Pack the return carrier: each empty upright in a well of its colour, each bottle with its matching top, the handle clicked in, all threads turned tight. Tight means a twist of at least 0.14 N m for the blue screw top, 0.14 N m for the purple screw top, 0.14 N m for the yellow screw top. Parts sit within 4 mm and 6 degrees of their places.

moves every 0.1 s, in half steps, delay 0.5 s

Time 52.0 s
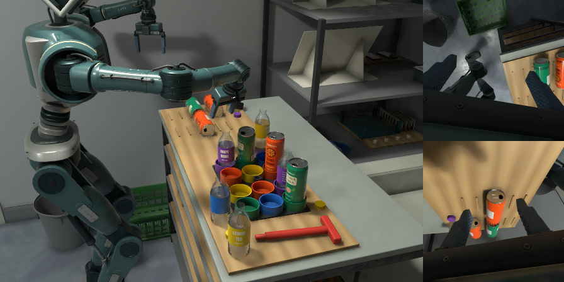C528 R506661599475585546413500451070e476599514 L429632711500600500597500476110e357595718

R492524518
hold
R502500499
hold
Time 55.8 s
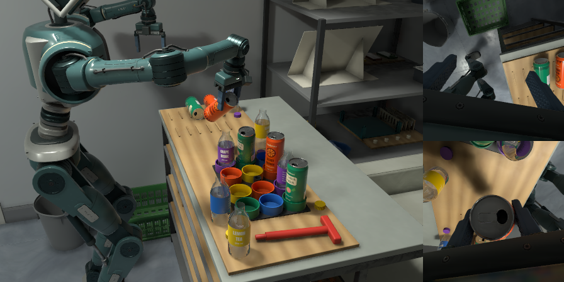C528 R514641570490599513427501432056e472584504 L429632711500600500597500476110e357595718

R555556388478470459500e456530427
R554570395480472460500
R546568409484474463500
R538556427488480468500
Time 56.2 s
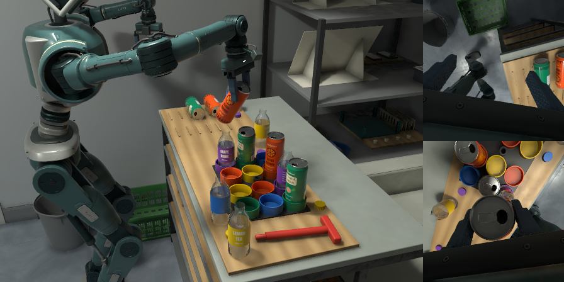C528 R524625547513599492443501418056e466576496 L429632711500600500597500476110e357595718

R525538449494486479500
hold
R502504495499498498500
hold
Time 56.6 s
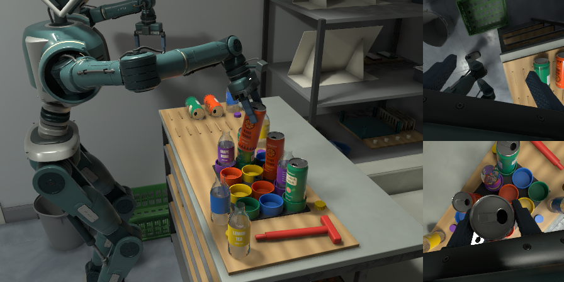C528 R535634524544588482462500407056e458582481 L429632711500600500597500476110e357595718

hold
R500530500
R503560501502500499500
R503570501
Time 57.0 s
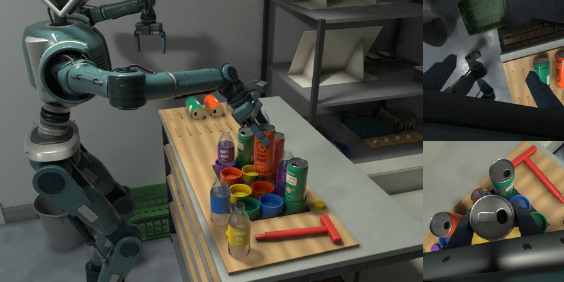C528 R541643512559579483473500404056e452588474 L429632711500600500597500476110e357595718

R502560499
R500552500
R500546500
R500538500
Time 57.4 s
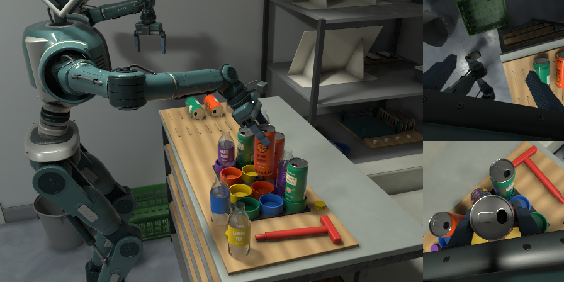C528 R541645513559579483473499404056e452588474 L429632711500600500597500476110e357595718

R498528501
R498514501
R500504500
hold
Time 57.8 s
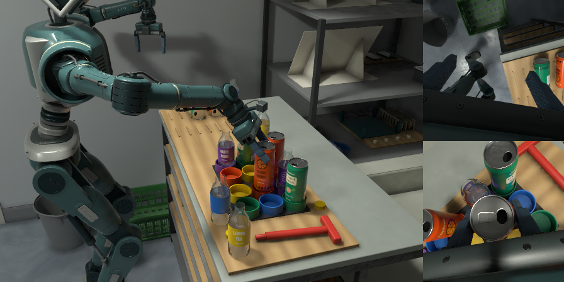C528 R541658513559579484473500404056e454592475 L429632711500600500597500476110e357595718

hold
R500504500500500500510
hold
hold
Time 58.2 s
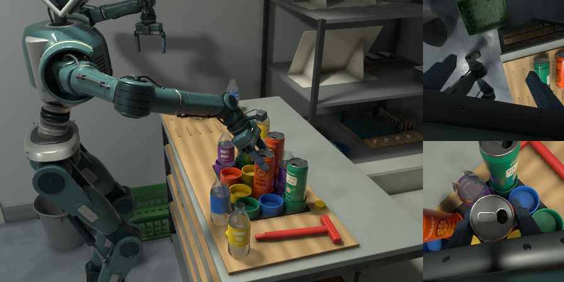C528 R541664513559579483473500404057e455594476 L429632711500600500597500476110e357595718

R500498500
R499476503e497486499
R499440503
R493414516501504504503
R484410532504508511500
